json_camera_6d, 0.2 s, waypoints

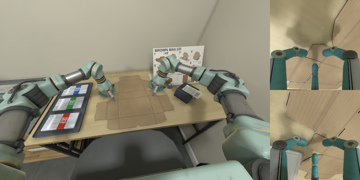R 152 6 706, -19 70 68, -97 -3 -24, 44, tips 0 -30 133, 26 15 133, -26 15 133. L -181 41 670, 19 66 72, 36 -73 58, 44, tips 0 30 133, 26 -15 132, -26 -15 132. Base. Camera 532, 0 -70 -72
{"right": {"position": [0.152, 0.006, 0.706], "rotation": [0.144, 0.709, -0.690, -0.971, -0.034, -0.238], "gripper": 0.044, "thumb": [0.000, -0.030, 0.133], "index": [0.026, 0.015, 0.133], "middle": [-0.026, 0.015, 0.133]}, "left": {"position": [-0.181, 0.041, 0.670], "rotation": [-0.915, -0.152, 0.375, 0.359, -0.732, 0.580], "gripper": 0.044, "thumb": [0.000, 0.030, 0.133], "index": [0.026, -0.015, 0.132], "middle": [-0.026, -0.015, 0.132]}, "base": [0.000, 0.000, 0.000]}

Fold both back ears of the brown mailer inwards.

{"right": {"position": [0.151, 0.016, 0.714], "rotation": [0.143, 0.709, -0.690, -0.971, -0.035, -0.238], "gripper": 0.044, "thumb": [0.000, -0.030, 0.133], "index": [0.026, 0.015, 0.133], "middle": [-0.027, 0.015, 0.133]}, "left": {"position": [-0.180, 0.050, 0.679], "rotation": [-0.915, -0.152, 0.374, 0.359, -0.732, 0.580], "gripper": 0.044, "thumb": [0.000, 0.030, 0.132], "index": [0.026, -0.015, 0.132], "middle": [-0.026, -0.015, 0.132]}, "base": [0.000, 0.000, 0.000]}
